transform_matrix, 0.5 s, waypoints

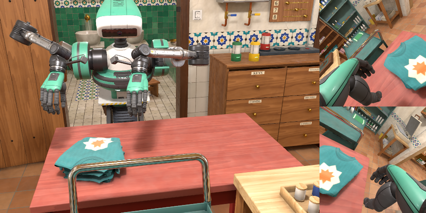R 542 -244 208, 1 1 -100, 98 -22 1, 51, tips 15 14 124, 21 79 126, 4 81 126, -13 81 122, -28 83 110. L 605 40 208, 0 0 -100, -98 22 0, 51, tips 15 -14 124, 21 -80 125, 4 -80 125, -13 -80 122, -28 -82 109. Base. Camera 1705 15 644, -93 10 -36, 12 99 -1
right matrix: 0.216 0.976 0.009 0.542 0.976 -0.216 0.005 -0.244 0.007 0.007 -1.000 0.208; gripper: 0.051; thumb: 0.015 0.014 0.124; index: 0.021 0.079 0.126; middle: 0.004 0.081 0.126; ring: -0.013 0.081 0.122; little: -0.028 0.083 0.110
left matrix: -0.218 -0.976 -0.003 0.605 -0.976 0.218 -0.001 0.040 0.001 0.003 -1.000 0.208; gripper: 0.051; thumb: 0.015 -0.014 0.124; index: 0.021 -0.080 0.125; middle: 0.004 -0.080 0.125; ring: -0.013 -0.080 0.122; little: -0.028 -0.082 0.109
base: 0.000 0.000 0.000

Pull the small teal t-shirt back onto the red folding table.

right matrix: 0.133 0.991 0.031 0.569 0.990 -0.134 0.053 -0.229 0.057 0.023 -0.998 0.196; thumb: 0.015 0.015 0.124; middle: 0.004 0.080 0.126; ring: -0.013 0.080 0.122; little: -0.028 0.082 0.110
left matrix: -0.248 -0.969 -0.003 0.623 -0.967 0.248 -0.059 0.021 0.058 -0.011 -0.998 0.194; thumb: 0.015 -0.015 0.124; index: 0.021 -0.079 0.125; middle: 0.004 -0.079 0.125; little: -0.028 -0.081 0.109
